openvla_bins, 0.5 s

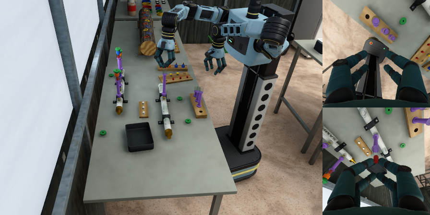R 13 -218 1321, -13 90 41, 90 28 -33, 7, tips 19 -12 130, 19 12 131, -19 7 128, -19 -7 128. L 283 -204 1395, -3 79 61, -67 -46 58, 37, tips 19 27 131, 19 -27 131, -19 -26 131, -19 26 131. Base. Camera 904, 2 -79 -61

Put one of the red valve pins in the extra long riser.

128 128 129 128 128 128 0 128 128 128 128 128 128 128 128 128 128 128 128 128 127 129 128 128 128 85 128 128 128 128 128 128 128 128 128 128 128 128 128 128 128
